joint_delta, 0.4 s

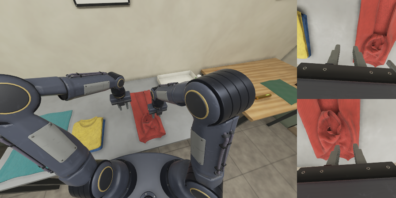R joints -55 38 -36 109 4 47 5, 394 -52 121, 0 0 -100, 27 -96 0, 32. L joints -3 21 14 106 -27 63 47, 417 159 181, 0 0 -100, 26 -96 0, 31. Torso joints 498. Base. Head 0 50. Camera 50 1 708, 64 0 -77, 0 -100 0

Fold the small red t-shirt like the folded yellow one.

R485582543470535460546497 B500500500 E500499
